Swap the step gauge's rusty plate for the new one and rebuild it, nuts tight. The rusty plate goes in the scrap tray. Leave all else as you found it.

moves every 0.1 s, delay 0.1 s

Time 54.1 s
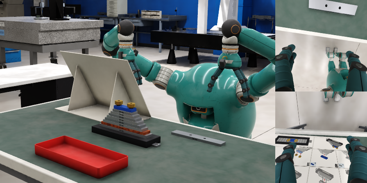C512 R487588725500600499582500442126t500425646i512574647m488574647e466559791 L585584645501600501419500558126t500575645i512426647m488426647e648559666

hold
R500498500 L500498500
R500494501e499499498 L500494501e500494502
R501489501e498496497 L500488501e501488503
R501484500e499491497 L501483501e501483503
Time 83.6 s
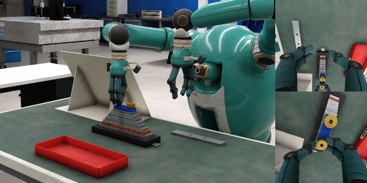C512 R483587630500600500465500406023t500479645i512520647m488519647e476534705 L535574592500600500435500424042t500530646i512471647m488471647e608503581

R500500500500548500500i500505500m500506500
R500499500500556500500m500504500
R500499500500559500500t500499500
R500500499500559500500t500499500
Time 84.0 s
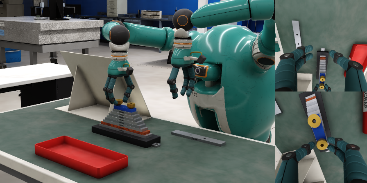C512 R483587630500600500413500452032t500475645i512524647m488524647e476532705 L535574592499600500435500424042t500530646i512471647m488471647e608503581

R500500499500558500500
R500500499500559500500e502493500
R500500499500559500500
R499500500500558500500
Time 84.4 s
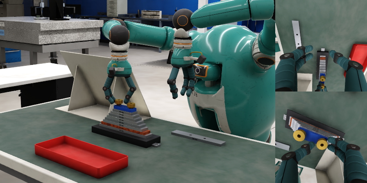C512 R483587630500600500407500537033t500475646i512525647m488525647e476530704 L535574592499600500435500424042t500530646i512471647m488471647e608503581

R499501500500558500500
R499500499500559500500
R500500499501559500500
R500500500501558500500e503491499
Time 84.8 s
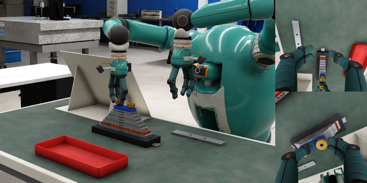C512 R483587629500600499470501595033t500475646i512525647m488525647e477529704 L535574592500600500435500424042t500530646i512471647m488471647e608503581

R499500500500558500500
R499499500500559500500
R499500501500559500500
R499500501500559500500
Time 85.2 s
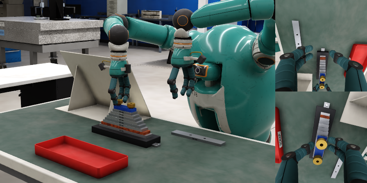C512 R483587629500600500554500584033t500475646i512525647m488525647e478526704 L535574592500600500435500424042t500530646i512471647m488471647e608503581

R499500501500558500500
R500500501500558500500
R500500500500559500500e503491500
R500500500501559500500
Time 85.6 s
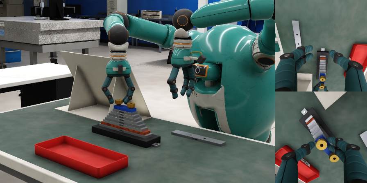C512 R482587630500600499599500511033t500475646i512525647m488525647e478523705 L535574592500600500435500424042t500530646i512471647m488471647e608503581

R501500501501558500500
R500500501500558500500
R500500501500555500500
R500500500500534500500
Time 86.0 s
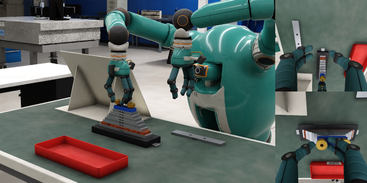C512 R482587630500600500572500431033t500475646i512525647m488525647e480519704 L535574592500600500435500424042t500530646i512471647m488471647e608503581

R501500500500512500500
R500500500
hold
Rt500504500i500495500m500495500
Rt500505500i500494500m500494500
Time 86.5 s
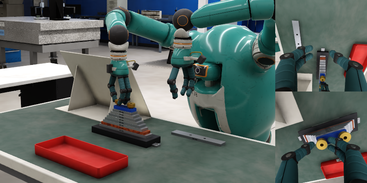C512 R482587630500600500557500418033t500475646i512525647m488525647e480518704 L535574592500600500435500424042t500530646i512471647m488471647e608503581

R500500500500499500500t500505500i500494500m500494500
R500500500500498500500t500504499i500496499m500496499
R500500501500498500500t500514495i500489496m500489496
R500500501500496500500t500516494i500487495m500487495
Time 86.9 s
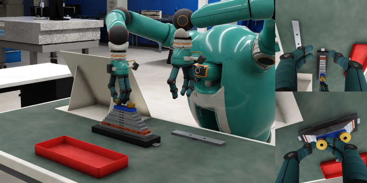C512 R482587630500600500558500419022t500480645i512519647m488519647e480518704 L535574592500600500435500424042t500530646i512471647m488471647e608503581

R500500500500489500500t500509497i500491497m500492497
R500500500500470500500
R500500499500452500500e499504499
R500500499500444500500i500493498m500493498
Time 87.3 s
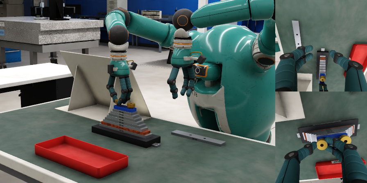C512 R482587630500600500575500434018t500482645i512517646m488517646e480519704 L535574592500600500435500424042t500530646i512471647m488471647e608503581

R500500499500442500500
R500500499500441499500
R501500499500441500500t500511496i500491497m500491497
R501500500499441500500
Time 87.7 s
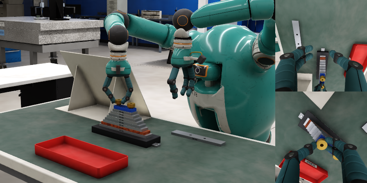C512 R482587630500600500599500514018t500482645i512517646m488517646e479523704 L535574592500600500435500424042t500530646i512471647m488471647e608503581

R501500500499441500500t500510496i500492497
R501500500500442500500i500493498m500493498
R501500500500442500500
R501500500500441500500e500502498
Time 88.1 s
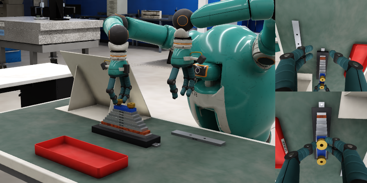C512 R482587630500600500552500585018t500482645i512517646m488516646e478526704 L535574592500600500435500424042t500530646i512471647m488471647e608503581

R501500500500441500500
R501500500500442500500
R501500501500442500500t500509497
R501500501499441500500
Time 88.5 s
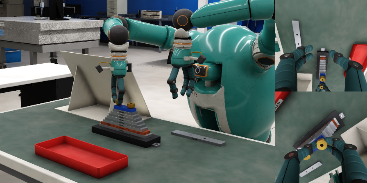C512 R483587629500600500467500594018t500482645i512517646m488516646e477528704 L535574592500600500435500424042t500530646i512471647m488471647e608503581

R501500501499441500500
R501500501500442500500i500493498
R501500501500442500500
R500500501500442500500
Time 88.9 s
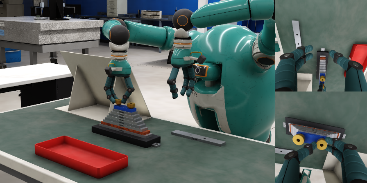C512 R483587630500600499406500535018t500482645i512517646m488516646e477531704 L535574592500600500435500424042t500530646i512471647m488471647e608503581

R500500501500441500500t500508497i500494498m500494498
R500500501500441500500e500501500
R500500501500441500500t500507497
R500500501500442500500
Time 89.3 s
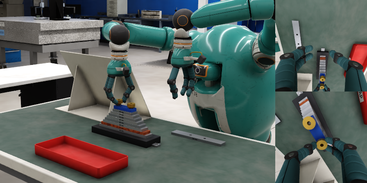C512 R483587630500600500414500450018t500482645i512517646m488517646e476532705 L535574592500600500435500424042t500530646i512471647m488471647e608503581

R500500501500446499500
R500500500500466499500t500508497i500493498m500493498
R500500500500487500500t500509497i500492497m500491497
Rt500510496
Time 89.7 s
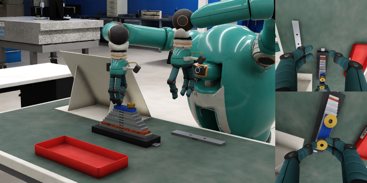C512 R483587630501600500469500405018t500482644i512518646m488517646e476534705 L535574592500600500435500424042t500530646i512471647m488471647e608503581

hold
Rt500507498i500494499m500493498
R500500500500501500500t500502499i500498499m500498499
R500500500500502500500t500499500i500501500m500501500
R500500500500505500500t500498500i500502500m500502500
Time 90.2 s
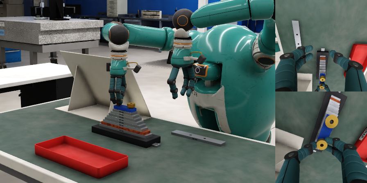C512 R483587630500600500471500404018t500482645i512518646m488517646e476534705 L535574592500600500435500424042t500530646i512471647m488471647e608503581

R500500500500511500500t500497500i500503500m500503500
R501500500500530500500t500496500i500504500m500504500
R501500500500548500500t500495500i500505500m500506500
R500499499500556500500m500504500
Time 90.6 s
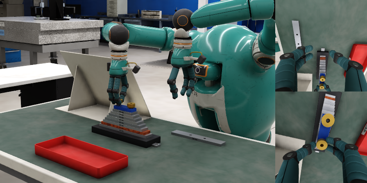C512 R483587630500600499449500414025t500478645i512521646m488520646e476534705 L535574592500600500435500424042t500530646i512471647m488471647e608503581

R500500499501559500500e502492499
R500500500501559500500
R500500499500558500500t500500501
R500500499500558500500
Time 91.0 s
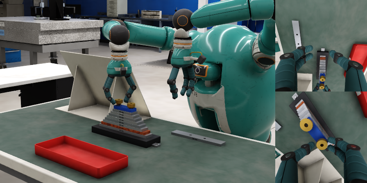C512 R483587630500600500401500483033t500475645i512524646m488524646e476531704 L535574592500600500435500424042t500530646i512471647m488471647e608503581

R500500500500559500500
R500500500500559500500
R499500499500559500500
R499500499500558500500
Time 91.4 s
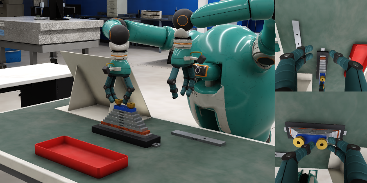C512 R483587630500600500424500565033t500475646i512525647m488524646e477530705 L535574592499600500435500424042t500530646i512471647m488471647e608503581

R499500500501558500500e502492499
R499500500501559500500
R499500500500559500500
R499499500500558500500
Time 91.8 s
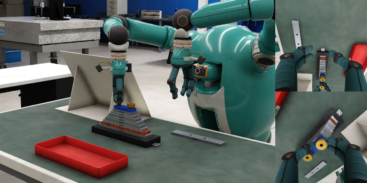C512 R483587630500600500502500600033t500475646i512525647m488524646e477527704 L535574592500600500435500424042t500530646i512471647m488471647e608503581

R499500501500558500500
R500500500500558500500
R500500500501559500500
R500500501501559500500e504490499
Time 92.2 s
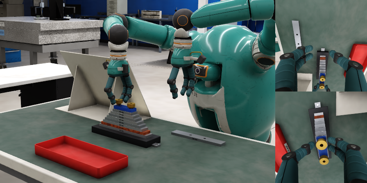C512 R482587630500600499578500562033t500475646i512525647m488524646e478525705 L535574592500600500435500424042t500530646i512471647m488471647e608503581

R500500501500558500500
R500499501500558500500
R500501501501559500500
R500500500500559500500
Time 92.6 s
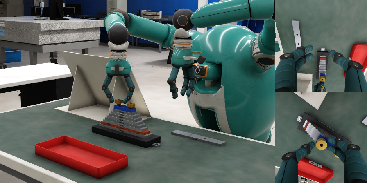C512 R482587630500600500598500479033t500475646i512525647m488524646e479521704 L535574592500600500435500424042t500530646i512471647m488471647e608503581

R500500501500554500500
R500500501500534500500
R500500500500512500500
hold
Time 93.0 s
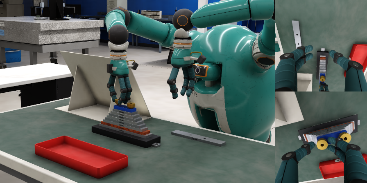C512 R482587630500600500559500419033t500475646i512525647m488524646e480518704 L535574592500600500435500424042t500530646i512471647m488471647e608503581

R500500500
Rt500505500i500496500m500496500
Rt500506500i500495500m500495500
R500500500500499500500t500506500
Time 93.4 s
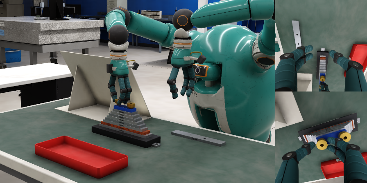C512 R482587630500600500557500418028t500477646i512523647m488523646e480518704 L535574592500600500435500424042t500530646i512471647m488471647e608503581

Ri500495500m500496500
R500500500500498500500t500508498i500495499m500495499
R500500500500495500500t500514495i500490497m500490497
R500500500500489500500
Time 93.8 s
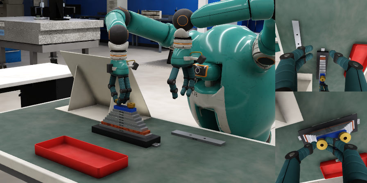C512 R482587630500600500560500420019t500482646i512518646m488519646e480518704 L535574592500600500435500424042t500530646i512471647m488471647e608503581

R500500499500471500500t500511496
R500499499500452500500t500508497i500494498m500494498
R500499499500443500500t500506498i500496499m500495499
R501500499500442500500t500505498i500497499m500496499e498506501
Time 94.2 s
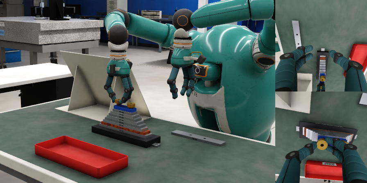C512 R482587630500600500592500460018t500483645i512518646m488518646e479520704 L535574592500600500435500424042t500530646i512471647m488471647e608503581

R501500499500442500500t500504498i500498499m500497499
R501500499500441500500t500504499i500498500
R501500500500441500500t500504499i500499500m500498500
R501500500500442500500t500506498i500497499m500497499
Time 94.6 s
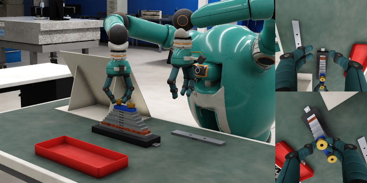C512 R482587630500600500589500546019t500482646i512518646m488518646e478524704 L535574592500600500435500424042t500530646i512471647m488471647e608503581

R501500500500441500500
R501500500500441499500t500505498i500499499m500498499e499504500
R501500500500441499500i500499500
R501500500500442500500
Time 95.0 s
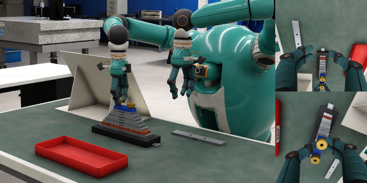C512 R483587629501600500521500598019t500482646i512518646m488518646e478526704 L535574592500600500435500424042t500530646i512471647m488471647e608503581

R501500501499442500500t500507498i500497499m500496499
R501500501499441500500i500496499m500495499
R501500501500441500500t500507498
R501500501500442500500
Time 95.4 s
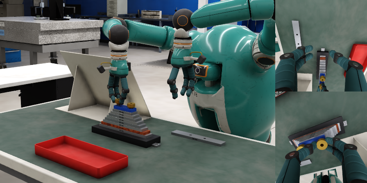C512 R483587629500600500438501579019t500482646i512518646m488518646e477529704 L535574592500600500435500424042t500530646i512471647m488471647e608503581

R500500501500442500500t500506498i500497499m500496499
R500500502500442500500t500504498i500498499m500497499e499501502
R500499501499441500500t500503499m500498499
R500499501499441500500i500499500
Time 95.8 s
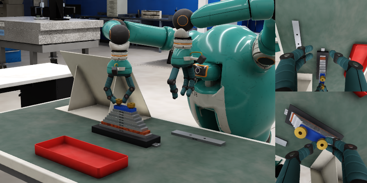C512 R483587630500600500400500503019t500482645i512518646m488518647e477531704 L535574592500600500435500424042t500530646i512471647m488471647e608503581

R500498501500441500500t500504499i500498500m500496499
R499498501500442500500t500506498i500496499m500495499
R499498500500442500500
R499498500500446500500m500496499
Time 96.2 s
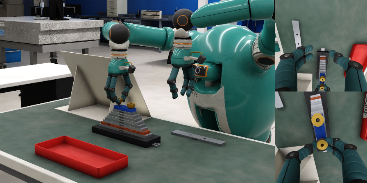C512 R483586630500600500434500425019t500483645i512518647m488519647e476533705 L535574592500600500435500424042t500530646i512471647m488471647e608503581

R500499500500466500500t500504499i500498499
R500500500500487500500t500503499m500497499
Ri500499500
Rt500502499m500498499
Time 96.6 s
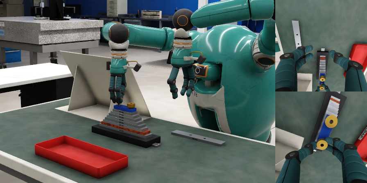C512 R483586630500600500471500404019t500482646i512518646m488519647e476534705 L535574592500600500435500424042t500530646i512471647m488471647e608503581

R500498500500501500500
R501490501
R504481503500502500500t500504499i500497499m500496499
R513472509500505500500t500505499i500496499m500495499
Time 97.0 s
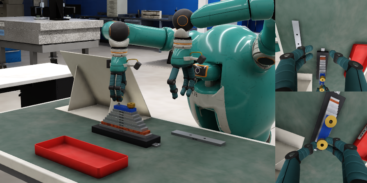C512 R483583631500600500470500405020t500482645i512519647m488519647e476533705 L535574592500600500435500424042t500530646i512471647m488471647e608503581

R523467516500508500500t500506499e500478510
R536471524500510500500t500505498e499478514
R546482531501511500500t500504498i500498499m500497499e497484517 L499500501
R550497534501511500500t500503499e497491513 L491501506
